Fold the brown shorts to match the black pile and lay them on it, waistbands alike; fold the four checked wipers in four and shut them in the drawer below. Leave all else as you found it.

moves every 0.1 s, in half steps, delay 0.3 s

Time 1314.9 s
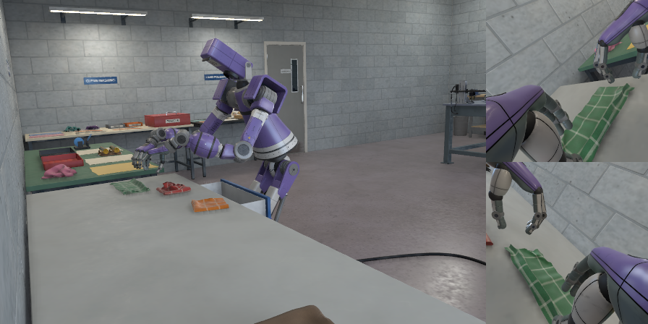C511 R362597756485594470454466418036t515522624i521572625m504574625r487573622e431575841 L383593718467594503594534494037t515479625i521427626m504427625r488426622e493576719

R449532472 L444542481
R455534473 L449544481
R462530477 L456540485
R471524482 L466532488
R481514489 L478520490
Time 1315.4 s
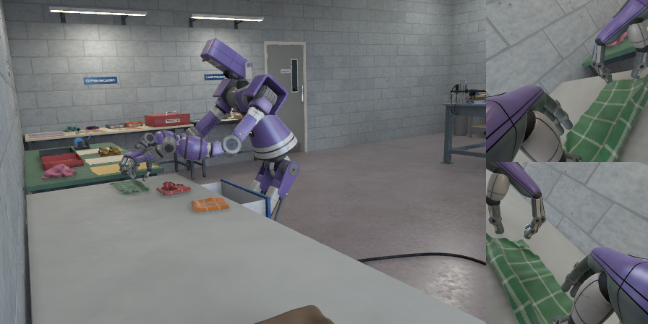C511 R348604749484594470454466418036t515521624i521572625m504572625r487573622e424567828 L368603713466594503594534494037t515479625i521427626m504427625r488426622e480568722

R491506495
hold
L500500500
hold
hold
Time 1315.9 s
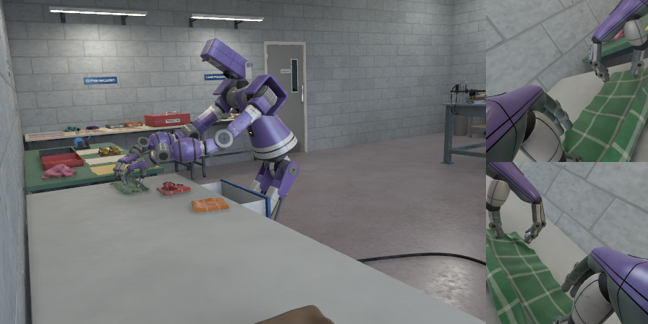C511 R344608746484594470454466418036t515521624i521572625m504572625r487573622e422563821 L363608711466594502594534494037t515479625i521427626m504427625r488426622e474563723

R500504500 L500502500
R500506500 L499504502
R501506498 L499506502
R501504498 L497506501
R500506500 L498506499
R500506500 L500506500
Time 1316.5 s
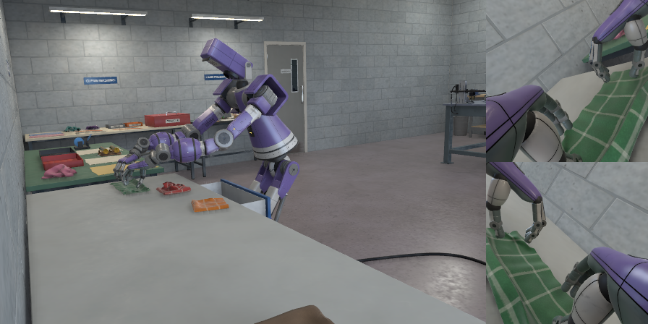C511 R344609747483594470454466418036t515521624i521572625m504572625r487573622e422563821 L363608711466594502594534494037t515479625i521427626m504427625r488426622e473562723

hold
L500502500
hold
hold
hold
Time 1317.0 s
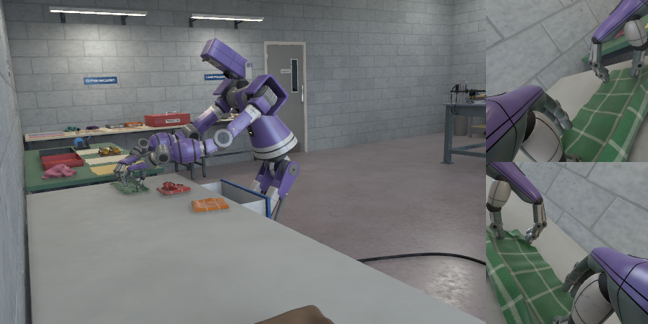C511 R344610746483594470454466418036t515521624i521572625m504572625r487573622e422563821 L363610711466594502594534494037t515479625i521427626m504427625r488426622e473562724

R500502500 L500502500
R498504499
R499504497 L497504501
hold
R500504500 L500504500
R498506499 L500502500
L498504499
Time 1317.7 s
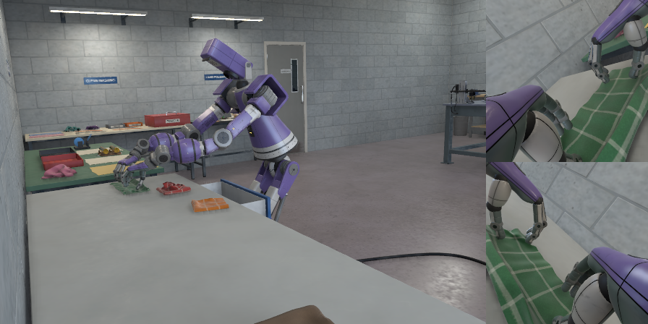C511 R344611746483594470454466418036t515521624i521572625m504572625r487573622e422562820 L362610711466594502594534494037t515479625i521427626m504427625r488426622e472561724

Rt500499501
Rt500498501
L500504500
hold
Rt500497500 Lt499501500
